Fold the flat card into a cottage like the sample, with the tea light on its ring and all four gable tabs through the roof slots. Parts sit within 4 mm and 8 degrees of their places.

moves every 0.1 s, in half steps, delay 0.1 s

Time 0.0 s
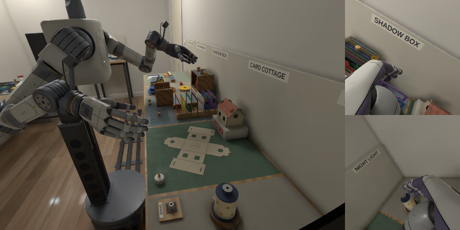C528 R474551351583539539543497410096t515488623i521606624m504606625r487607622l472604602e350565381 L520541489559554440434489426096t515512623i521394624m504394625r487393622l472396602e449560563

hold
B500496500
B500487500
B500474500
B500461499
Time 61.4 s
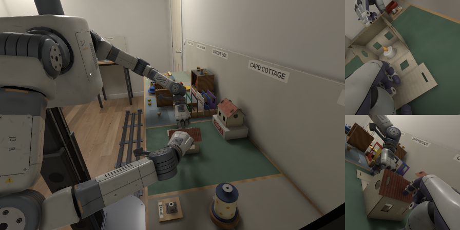C528 R504609386521582554530442576049t515503624i515591625m506543574r490540566l479539559e422576297 L504624440501600492489508599027t517482607i516425608m506456575r490460567l479461560e447555521

hold
R500502500 L500504496
R498504500 L500508492
R498506500 L499508490
R500506500 L501504490
R500506500 L501502490
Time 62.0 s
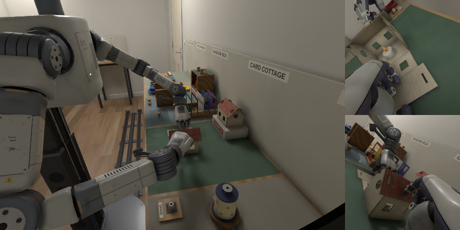C528 R504609386521582554530442576049t515503624i515591625m506543574r490540566l479539559e421576297 L504625439501600492489508599027t517482606i516425608m506456575r490460567l479461560e447555521

R500506500 L501502488
Lt499499500
hold
hold
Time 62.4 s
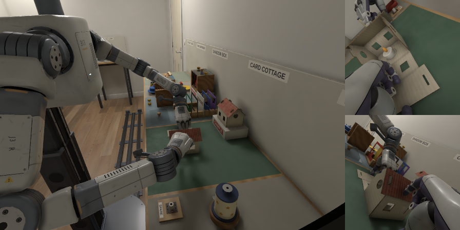C528 R504610386521581554530442576050t515503624i514591625m506543574r490540566l479539559e421576298 L504625438501600493488507599028t517484607i516425608m506456575r490460567l479461560e448556520

Ri501500501 L500498494514502501500t499497499e524482493
L500494492528502504500
L501490490538500504500
L503488490536500504500
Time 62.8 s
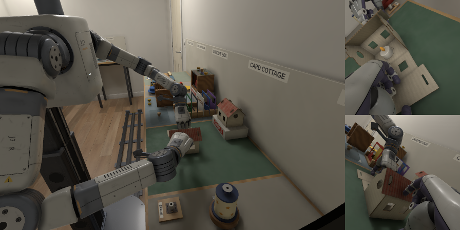C528 R504610386521581554530442575050t515503624i514592625m506543574r490540566l479539559e421576298 L504625438500600502489498599028t516483607i516425608m506456575r490460567l479461560e451553519

Ri502498500 L503480488520500501500t499497498
R500504502498500500500 L503472486502500500500
L501468484488500499500t499496498
R498504504 L503466480482500499500
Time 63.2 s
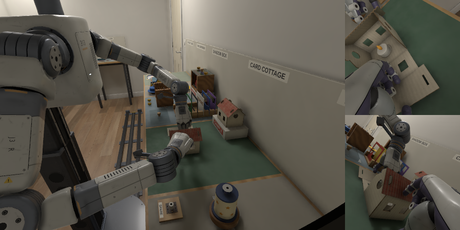C528 R504610386522581554530441575050t515503624i514592625m506543574r490540566l479539559e421576298 L504621437498599516489483598028t516483607i516424608m506456575r490460567l479461560e457549516

L503470476480500497500t499496498
R500502502 L503476478480500497500
Ri502498501 L500486506482500499500
R500500502 L496500536484500499500
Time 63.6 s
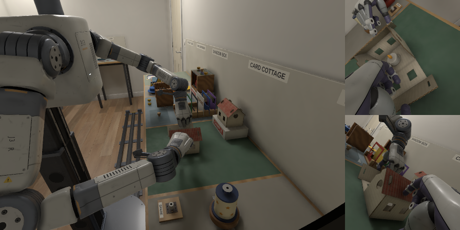C528 R504609386522581554530441575050t515503624i515592625m506543574r490540566l479539559e421576298 L504616434500600504489496599025t516481606i516424608m506456575r490460567l479461560e455549518

L495528548486500499500
L494550542486500499500t500501500
Ri500500499 L499550520490500499500t501502501
Ri499501499 L500534500
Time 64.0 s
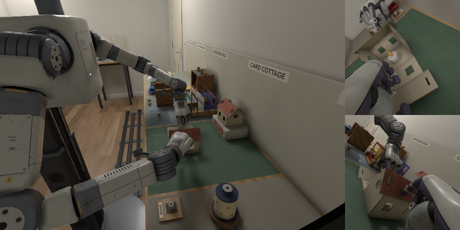C528 R504609386521582554530442576049t515503624i516590626m506543574r490540566l479539559e421576297 L503620441501600494489506599024t515479605i516424608m506456575r490460567l479461560e447552523

L501516490498500500500t501502501e506504494
Ri499501500
hold
hold
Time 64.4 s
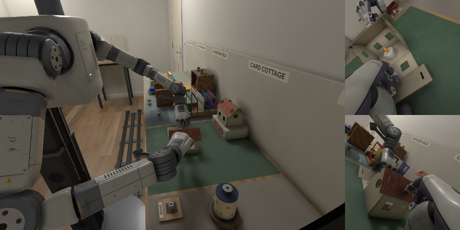C528 R504609386521582554530442576049t515503624i515591625m506543574r490540566l479539559e421576297 L504624440501600491489509599027t516482607i516424608m506456575r490460567l479461560e447554522

hold
R500500502 L503492480
R498502502 L506480460500502500500
R498502502500502500500 L507452452496502498500
